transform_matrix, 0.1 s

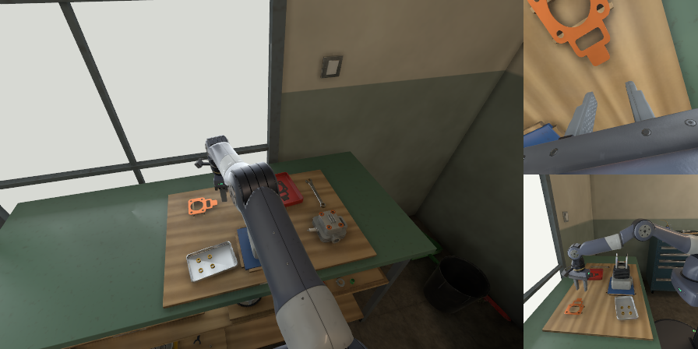R 723 111 63, -1 -1 -100, 98 -19 -1, 42. Base. Camera 24 134 757, 73 -18 -65, -24 -97 0
matrix: 0.187 0.982 -0.009 0.723 0.982 -0.187 -0.007 0.111 -0.009 -0.008 -1.000 0.063; gripper: 0.042
base: 0.000 0.000 0.000

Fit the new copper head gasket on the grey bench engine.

matrix: 0.041 0.999 -0.008 0.728 0.999 -0.041 -0.002 0.145 -0.002 -0.008 -1.000 0.061
